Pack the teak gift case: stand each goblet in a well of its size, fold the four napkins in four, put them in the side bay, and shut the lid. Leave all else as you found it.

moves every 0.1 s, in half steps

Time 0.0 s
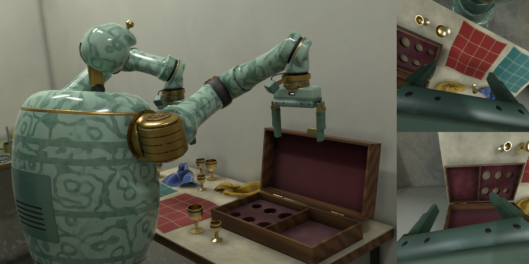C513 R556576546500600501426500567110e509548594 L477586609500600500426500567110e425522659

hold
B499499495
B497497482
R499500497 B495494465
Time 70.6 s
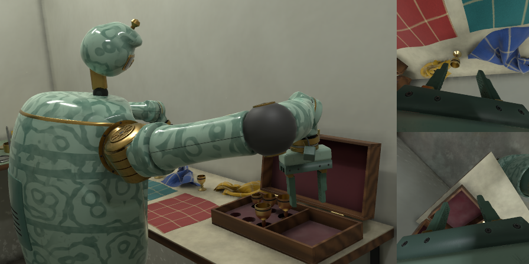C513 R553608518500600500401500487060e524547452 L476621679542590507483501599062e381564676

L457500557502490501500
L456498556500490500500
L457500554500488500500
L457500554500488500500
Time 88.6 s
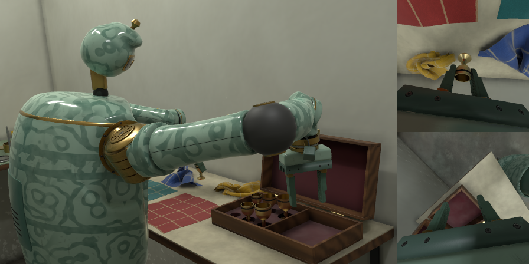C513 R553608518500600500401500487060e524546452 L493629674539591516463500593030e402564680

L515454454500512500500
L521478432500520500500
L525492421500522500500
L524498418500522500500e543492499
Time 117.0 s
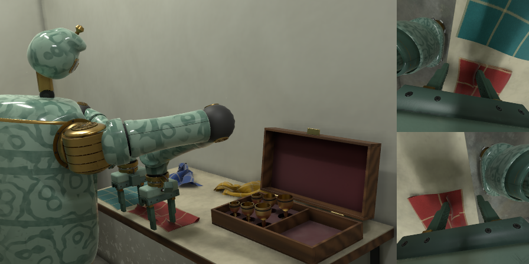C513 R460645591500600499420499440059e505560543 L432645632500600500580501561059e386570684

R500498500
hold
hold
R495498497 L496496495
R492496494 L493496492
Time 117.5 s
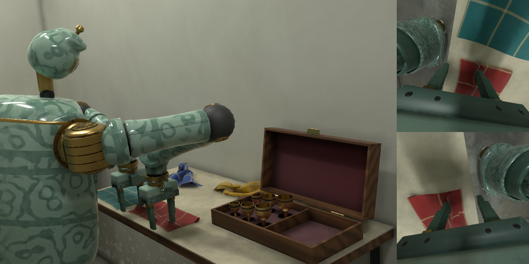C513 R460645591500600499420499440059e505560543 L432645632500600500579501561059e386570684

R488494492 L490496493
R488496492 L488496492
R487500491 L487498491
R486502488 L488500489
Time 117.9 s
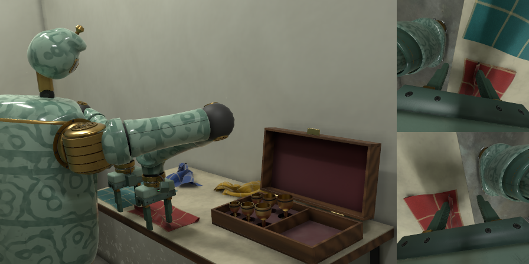C513 R457644589500600499420499440059e505559543 L430644630500600500580500561059e386570684

R486504488 L486504488
R488506489 L486506488
R485506490 L485508490
R485506490502500501500 L485508490
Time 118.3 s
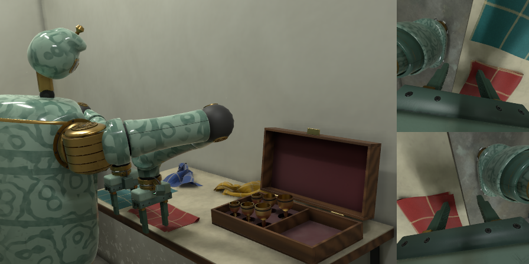C513 R454646587500600499420499440059e504560544 L427646628500600500580500561059e386571684

R487506491 L485506490
R488506489 L488504489
R487502491 L489502490
R490500493 L490500493
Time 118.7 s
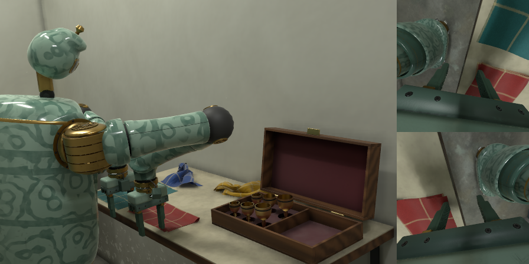C513 R452647585499600500420499440059e504561545 L424647626500600500580500561059e386572684

R496500495 L493500496
L496500498
R498500499
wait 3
R500490500 L500490500
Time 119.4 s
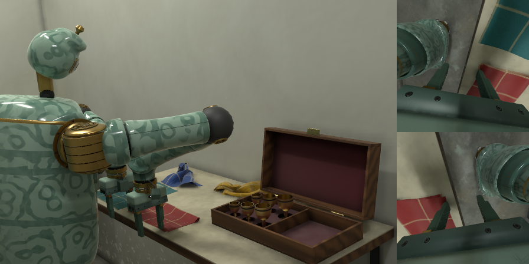C513 R451647584499600500420499440059e504562545 L424647625500600500580501561059e386572684

R500480500 L499480502
R499464502 L497462505
R500454504500502500500 L495450509
R501460512500512500500 L497456514
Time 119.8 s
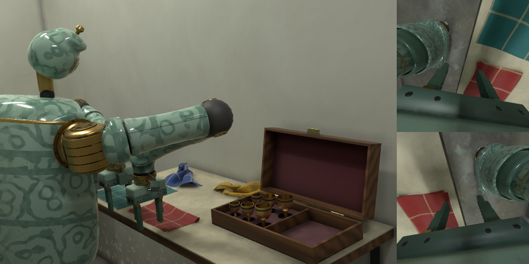C513 R451641585499600500420499440059e504556544 L424641626500600500580500561059e385567685

R503478517500524500497 L499472515500500500497
R504490522500532500500 L500482518
R504496522500534500500 L501484521
R503498524500534500500 L501486521
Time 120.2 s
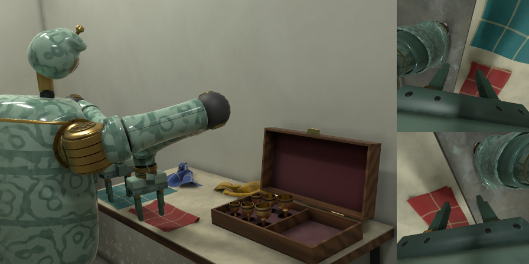C513 R452637589499600500409499458056e503552546 L423635630500600500580500561056e381563687

R503500524500534500500 L501488521
R504502527500534500500 L501490521
R504502527500534500497 L502488521500500500496
R504500527502534501500 L502488521
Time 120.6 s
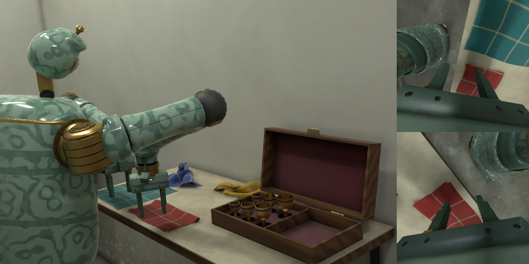C513 R453637595499600499402499483054e501551550 L424632635500600500580500561052e377562688

R505500525503534499496 L500488522
R505500525501532498500 L501490521
R504500527500532500500 L502490521500500500497
R504500527500534500500 L502488523
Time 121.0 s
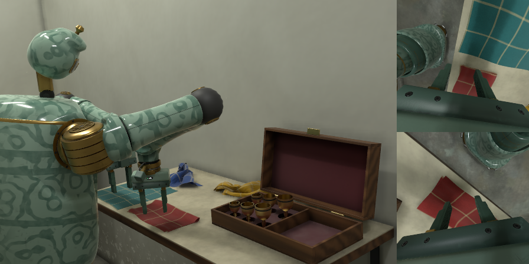C513 R454638601499600499400499507050e499550554 L424630640500600499580501561049e373560689

R505500525503534499497 L502488521
R505500525503534499500 L501488521
R503500524500534500500 L501488521500502500497
R502500526500534500500 L501488521
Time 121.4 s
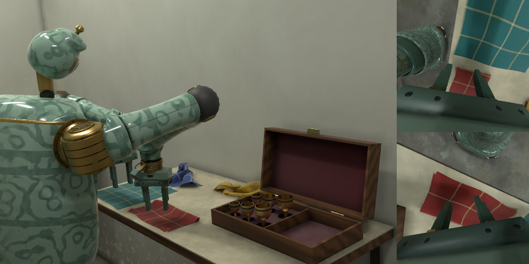C513 R455638606500600499405500533047e496549557 L425628644500600499580501560046e369559689

R504500527500532500497 L500490522
R505500525502532501500 L501490521
R505500525503534499500 L502488521502500501497
R503502524501534498500 L502488521
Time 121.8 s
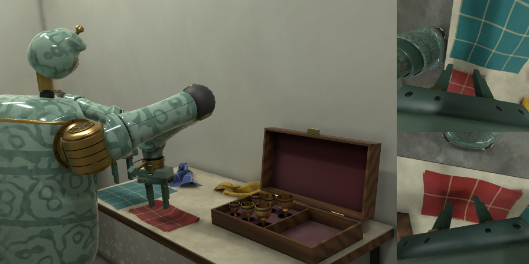C513 R456638612500600500416500555044e494549561 L425626649500600499580501560043e366558689

R503502524500534500500 L502488523
R504504522500532500500 L501490525
R503508520502530501497 L500488531501500498500
R502516514503522499500 L498482548
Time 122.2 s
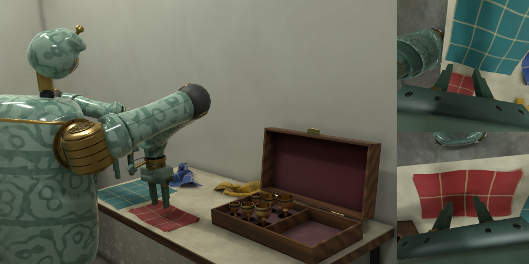C513 R457639617499600499432500573041e491549564 L425623655500600500580500560043e363558690

R502520510501514498500 L496478565
R502522505500510500500 L496480570
R501522503500508500500 L496482561
R500516500 L499486542
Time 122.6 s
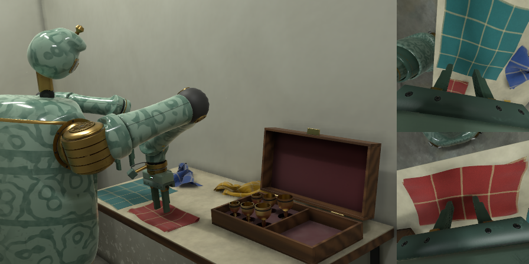C513 R458644619500600499439500579041e490552566 L425619669500600500580500560043e356557690

R500508500500502500500 L499492524
L497496510
R500500500 L498498504
hold
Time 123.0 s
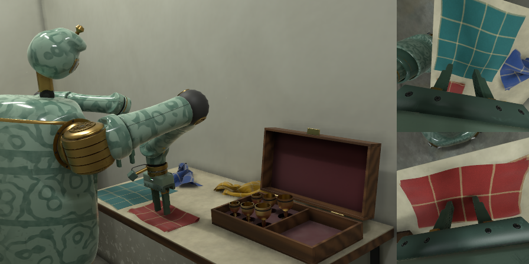C513 R458645619500600499440500580041e490553566 L425618672500600500580500560043e354557690

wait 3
R499502497
R500510496
R502514496
R501516498
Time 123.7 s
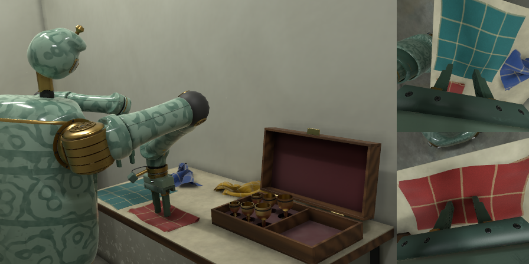C513 R458647618500600499440500580041e490554566 L425618672500600500580500560043e354557690

R501514498
R499512497
hold
R499510497
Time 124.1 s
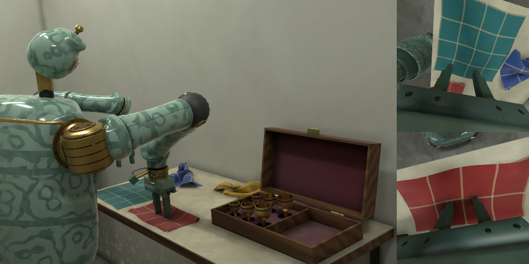C513 R458648619499600500440499580041e491555566 L424618672500600500580500560043e354557690

R499508497
R499506497
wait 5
R499504497500500500500
R499504497499500502495
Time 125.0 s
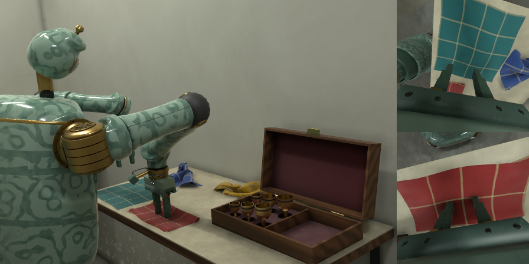C513 R458648618499600501440499580041e491555566 L424618672500600500580500560043e354557690

R499506497
hold
hold
R498504499498500499495
